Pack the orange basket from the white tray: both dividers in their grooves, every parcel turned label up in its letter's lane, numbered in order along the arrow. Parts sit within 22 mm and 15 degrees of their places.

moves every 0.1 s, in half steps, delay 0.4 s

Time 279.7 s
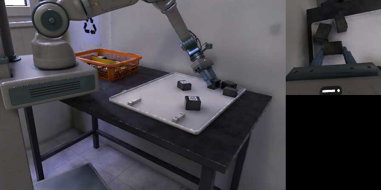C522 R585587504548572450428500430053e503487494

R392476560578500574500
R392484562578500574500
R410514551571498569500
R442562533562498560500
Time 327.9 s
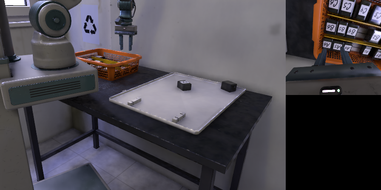C522 R480563561501600500404500527040e469445497

R602512407498472499500
R602512407500472500500
R603514405500472500500e543526424
R603512405501472498500e543530426
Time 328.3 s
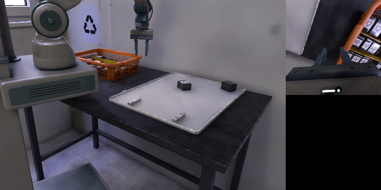C522 R501565542500600500400500508040e479446482

R602514407499472497500e540534429
R602516407498472499500e538540435
R592524418500476500500
R574538435500480500500
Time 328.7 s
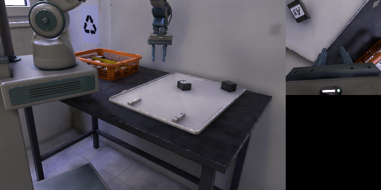C522 R523568522500600500401500488040e488450468

R544538458500488500500
R519522483
hold
R500498500
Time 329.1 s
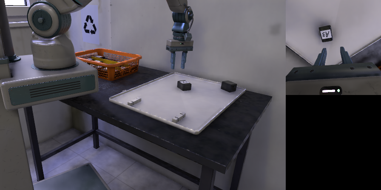C522 R543571504500600499405500469040e496458454

hold
R500500500500500500515
hold
hold
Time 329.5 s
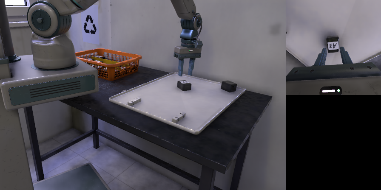C522 R549576499500600499407499464040e500463451

hold
R500514500501500498500
R500540500499500497500
R500556500
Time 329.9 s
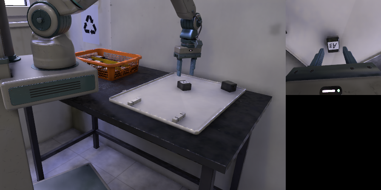C522 R549576499500600499407499464055e500463451

R502554501
R500536500
R500516500
hold
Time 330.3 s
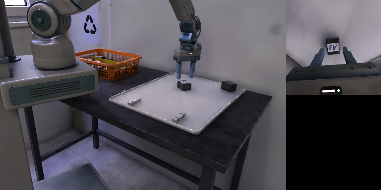C522 R549581498501600499407500464055e501465452

hold
hold
R498500499500500500487
hold
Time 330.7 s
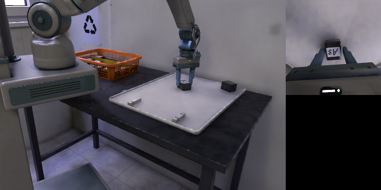C522 R549588499501600499407500464055e503469454

hold
hold
R500476500500500500496
R499434502
R484400516500506500500
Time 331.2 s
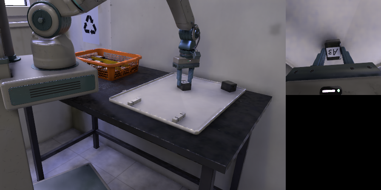C522 R549588499501600499407500464045e503469454

R459390539500512500500e450428504
R431412563500520500500
R412446582500526500500
R400476592502530501500
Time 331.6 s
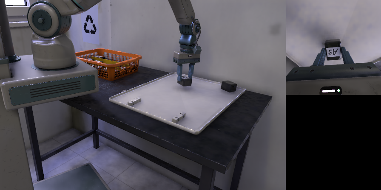C522 R549579499501600499407501464045e501466453

R396490597501530503500
R396492597501530503500
R396494597499530502500
R397492595500532500500e463484570
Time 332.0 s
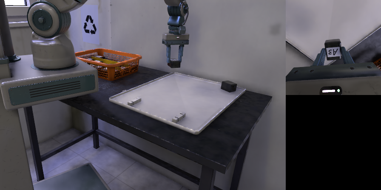C522 R534564512501600499402501479045e491452458

R397492595500532500500e462488567
R397492595502530501500e461492569
R394494597502530501500e459496570
R396494597500532500500
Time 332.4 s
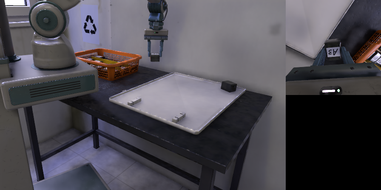C522 R513563532501600499400501501045e483446473

R396492597500532500500
R396492597500530500500
R397492595502530501500
R398502593502530501500
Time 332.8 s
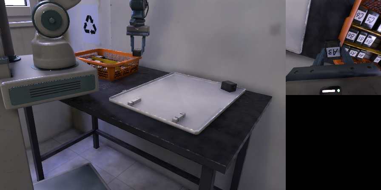C522 R492561551501600500403501523045e475444487

R400518592502530501500
R419544575502526501500e472542575
R449570548502516501500
R480566521
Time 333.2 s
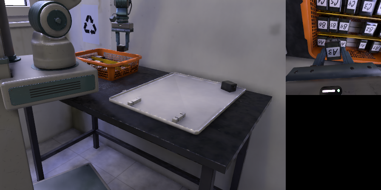C522 R470560571501600500410501543045e465445502

R496536505500502500500
R500508500
hold
hold
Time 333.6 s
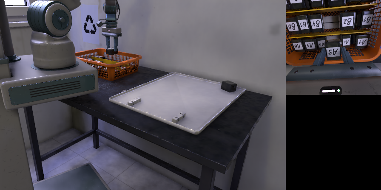C522 R456570584501600500417501556045e458453517

hold
R502524501
R503546503
R501552503
R497536503
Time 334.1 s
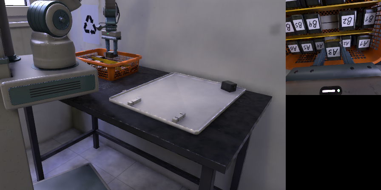C522 R456573585501600500418501557045e458456519

R488518509
R478506516
R474500519
R478498514
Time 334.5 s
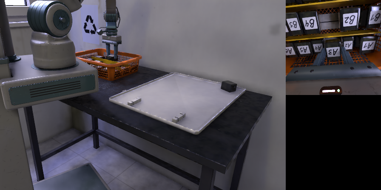C522 R456580585501600500418501557045e459460523

R503498499
R520502486
R520518484501500503500
R509534493
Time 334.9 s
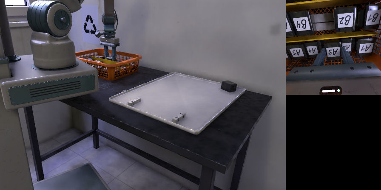C522 R452582588501600500418501557045e457462526

R501530498
hold
hold
R502500501500500500510
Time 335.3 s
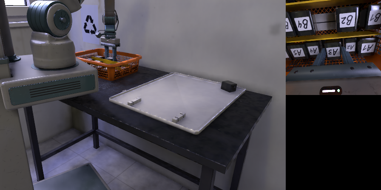C522 R454584586500600500418500557045e458462525

R502500501500500500503
R500492500
R500456500
R503414499
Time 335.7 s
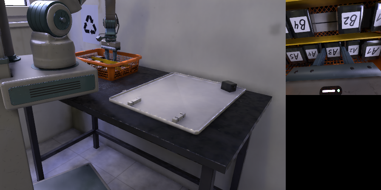C522 R454587586500600500418500557045e458465526

R516384491501502498500e501436443
R533382478501504498500
R568412458501506498500
R595452440503508497500
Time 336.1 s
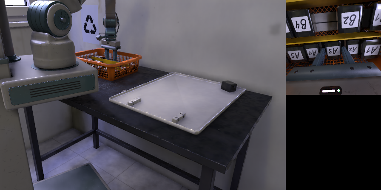C522 R454584586500600500418500557048e458463525

R616488428503512497500
R621506428505512498500
R619514427505512498500
R619516427504512495500
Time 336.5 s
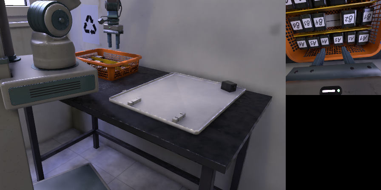C522 R461562582501600501419500559048e459450512

R619514427504512495500
R619514427504510495500
R621514426504512495500e549510451
R619514427504512495500e549516451
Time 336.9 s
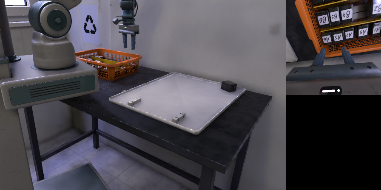C522 R485562568503600504424500565048e467446501

R619514427504512495500e546518453
R619514427504512495500e546522454
R619512427504512495500e546524454
R619514427505512493500e546530454
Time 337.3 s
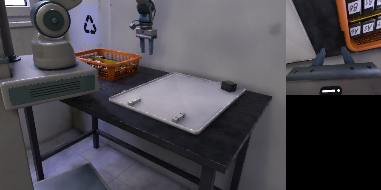C522 R509565553507600507429500571048e476447491

R619514427505510493500
R619514427504510495500
R619514427504512495500
R619514427502512494500
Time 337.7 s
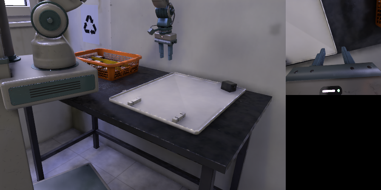C522 R534568538511599509436500577048e486452482

R619514427503512492500
R619514427503512492500
R619514427505512493500
R616512428504512495500
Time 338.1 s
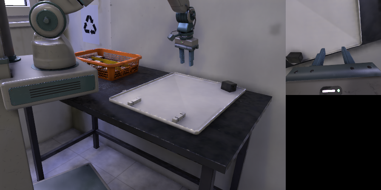C522 R558571523515598511442500581048e495460473

R605512435502510494500
R586510447502508494500
R550506471
R519502488
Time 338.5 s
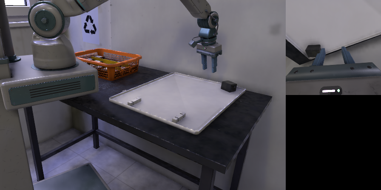C522 R582573508520597511449500586048e504472466

hold
hold
hold
hold
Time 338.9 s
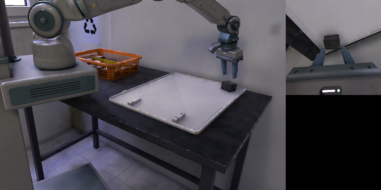C522 R600576498523597512454500589048e510485462

R499500502
R499500502
hold
hold
R500500500500502500519
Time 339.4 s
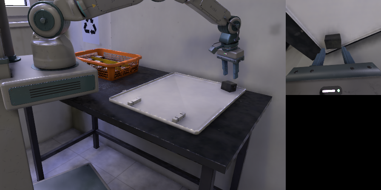C522 R600576498523597512454501589048e510486462

hold
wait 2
R500512500500498500500
R500538500
R500554500
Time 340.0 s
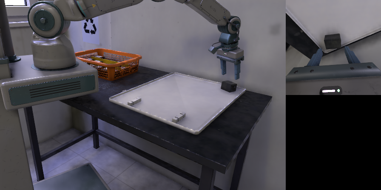C522 R600576498523597511454501589067e510486462

R500550500
R500530500
R500514500
hold
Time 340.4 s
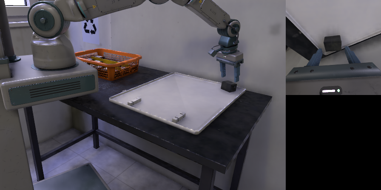C522 R600580498523597512454500589067e511487462

hold
hold
R500498500500498500485
hold
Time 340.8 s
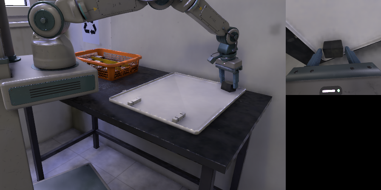C522 R600586498523597512454501589067e512492463

R500500500500500500500
hold
R490484503500498500500
R477454507500494500495e486452485
R442444514500486500500
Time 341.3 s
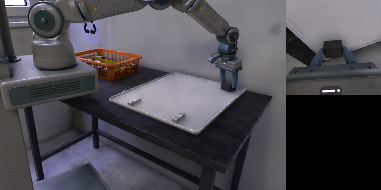C522 R600586498523597512453501588055e512492463

R402464521500476500500
R374498528499470502500
R371520529499470502500
R397536523499476502500
